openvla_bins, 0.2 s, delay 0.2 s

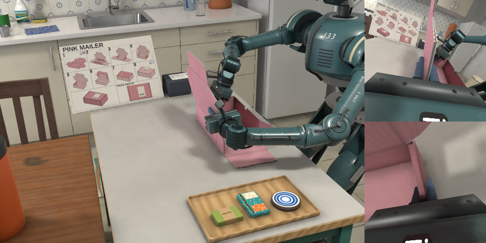R 124 -40 1665, -34 89 32, -27 -41 87, 9. L 108 -39 1400, -27 -41 87, 95 -23 19, 9. Base. Camera 1515, -4 -90 -43

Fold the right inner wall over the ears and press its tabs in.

128 128 128 128 128 128 10 128 128 128 128 128 128 57 128 128 128
